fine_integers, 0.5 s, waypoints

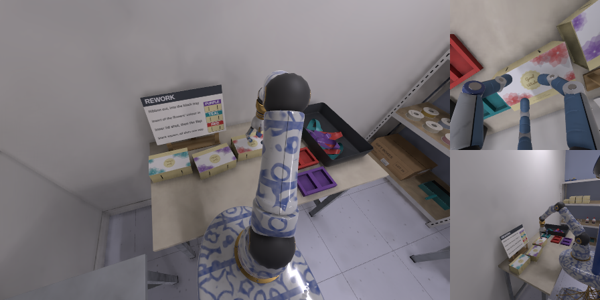R 527 -199 133, 0 1 -100, 86 51 1, 50, tips 0 -33 147, 28 16 147, -29 16 147. Base. Camera 12 129 774, 60 -18 -78, -29 -96 0
52673,-19946,13338,-15471,-27317,-139,4996,0,-3311,14664,2846,1643,14680,-2870,1621,14660,0,0,0

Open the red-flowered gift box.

60379,-18916,13585,-21697,-21593,921,4976,0,-3320,14662,2817,1622,14677,-2885,1619,14654,8,22,0
